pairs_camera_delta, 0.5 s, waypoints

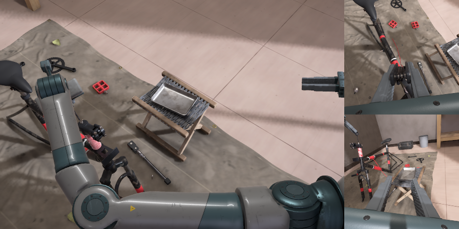R 527 -122 1335, -94 -4 34, 31 -53 79, 45. L -353 -39 1125, -17 10 98, 84 -50 20, 28. Camera 1596, 1 -58 -81

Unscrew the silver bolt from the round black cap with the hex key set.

R: position x=+0 y=+0 z=+0 | L: position x=-10 y=+0 z=+1 rotation rx=+10.4 ry=+23.0 rz=+22.1 grip=-28
